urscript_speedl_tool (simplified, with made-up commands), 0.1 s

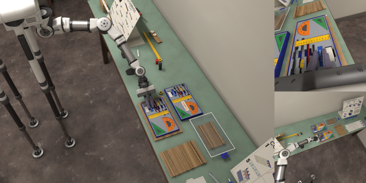R 62 1377 991, 29 58 -76, -94 0 -35, 13. Base. Camera 2186, -1 78 63, 100 1 0

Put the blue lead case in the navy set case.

speedl(in_tool([0.000, 0.000, 0.000, 0.00, 0.00, 0.00]), a=5)
rq_move(190)
set_base([0.000, 0.000, 0.00])
